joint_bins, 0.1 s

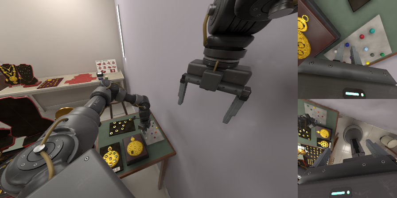R joints 158 -10 -117 90 -39 66 -154, 380 75 539, 0 0 -100, 0 -100 0, 110. L joints 86 47 -119 89 -58 -2 52, 506 407 41, 0 0 -100, 98 17 0, 22. Torso joints 882. Base. Camera 120 55 716, 65 52 -56, 62 -78 0

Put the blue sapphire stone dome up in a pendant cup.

128 128 128 128 128 128 128 255 126 127 128 126 130 128 127 50 128 128 128 128
